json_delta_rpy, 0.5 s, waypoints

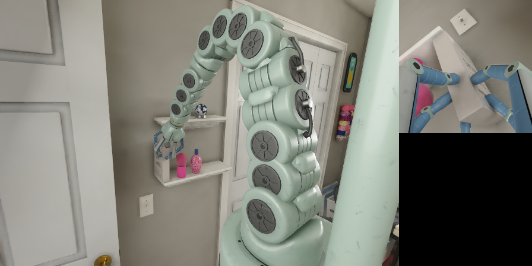R 447 -395 138, 44 -43 -79, 56 -56 61, 50, tips 0 -23 190, 21 -7 190, 21 29 191, -20 28 191, -21 -7 189. Camera 123 352 401, 21 -96 -20, -98 -22 3

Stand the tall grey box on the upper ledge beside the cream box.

{"arm": {"position": {"x": -88.8, "y": 83.7, "z": 71.5}, "rotation": {"roll": -0.3, "pitch": -0.2, "yaw": 0.0}, "grip": 0.19, "thumb": {"thumb_x": 0.0, "thumb_y": 9.2, "thumb_z": -2.8}, "index": {"index_x": -11.0, "index_y": 6.0, "index_z": -4.0}, "middle": {"middle_x": -14.0, "middle_y": -17.0, "middle_z": -6.0}, "ring": {"ring_x": 14.0, "ring_y": -18.0, "ring_z": -7.0}, "little": {"little_x": 10.0, "little_y": 5.0, "little_z": -3.3}}}
